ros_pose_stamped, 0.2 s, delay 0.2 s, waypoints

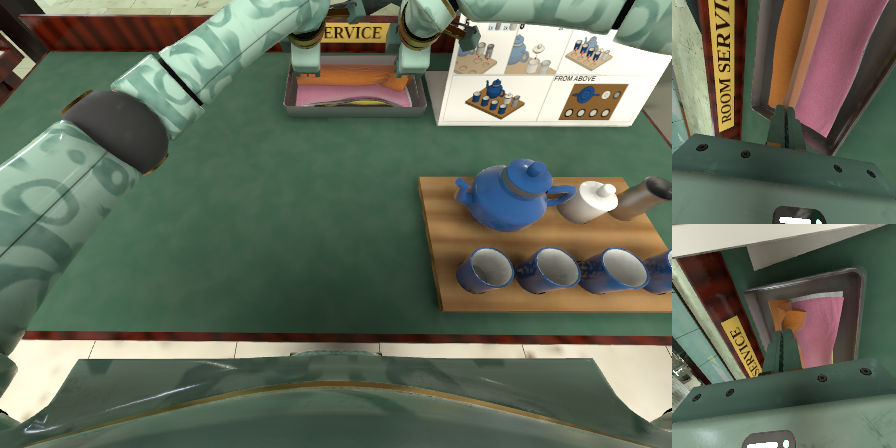R 732 -135 895, 58 0 -81, -81 1 -58, 2. L 734 52 896, 58 2 -81, -81 1 -58, 2. Base. Head 0 63. Camera 189 0 1220, 45 0 -89, 0 -100 0
right_pose: {position: {x: 0.7320, y: -0.1353, z: 0.8950}, orientation: {x: -0.671, y: 0.675, z: -0.215, w: 0.216}}
right_gripper: {position: 0.0020}
left_pose: {position: {x: 0.7343, y: 0.0519, z: 0.8960}, orientation: {x: -0.671, y: 0.676, z: -0.209, w: 0.222}}
left_gripper: {position: 0.0020}
base: {forward: 0.0000, left: 0.0000, turn_left: 0.000}
head: {pan: -0.001, tilt: 1.099}

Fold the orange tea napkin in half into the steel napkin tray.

right_pose: {position: {x: 0.7026, y: -0.1356, z: 0.8695}, orientation: {x: -0.684, y: 0.689, z: -0.171, w: 0.167}}
right_gripper: {position: 0.0030}
left_pose: {position: {x: 0.7039, y: 0.0531, z: 0.8696}, orientation: {x: -0.684, y: 0.689, z: -0.161, w: 0.176}}
left_gripper: {position: 0.0029}
base: {forward: 0.0001, left: 0.0005, turn_left: -0.001}
head: {pan: 0.011, tilt: 1.093}
